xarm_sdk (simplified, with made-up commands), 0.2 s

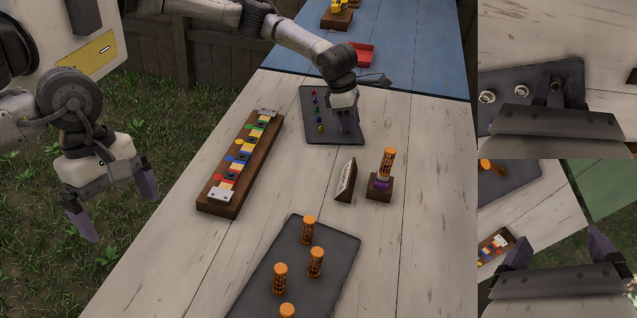R 419 -372 204, 29 -11 -95, -35 -94 0, 94. L 680 235 35, 34 0 -94, 0 -100 0, 26. Camera 728 -689 628, -28 72 -63, 93 36 0
right.set_servo_cartesian([419.2, -372.5, 203.9, 179.9, -17.9, -20.2])
right.set_gripper_position(850)
left.set_servo_cartesian([679.6, 235.1, 35.3, -179.9, -20.2, 0.2])
left.set_gripper_position(237)

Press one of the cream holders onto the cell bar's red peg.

right.set_servo_cartesian([419.1, -372.4, 203.8, 179.9, -17.9, -20.2])
left.set_servo_cartesian([679.5, 235.3, 35.5, -179.9, -20.2, 0.2])
